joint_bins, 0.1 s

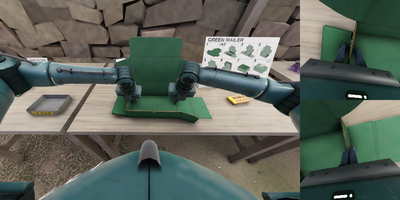R joints 80 40 -83 111 65 -87 73, 482 -144 824, 31 -2 -95, -5 -100 0, 2. L joints 94 30 -104 105 68 -76 73, 505 101 811, 38 6 -92, -9 -99 -10, 28. Torso joints 277. Base. Head 0 46. Camera 110 -1 1206, 70 0 -72, -1 -100 0

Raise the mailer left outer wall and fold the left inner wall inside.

128 128 128 128 128 128 128 0 128 129 128 128 128 128 127 25 128 128 128 128 128 128
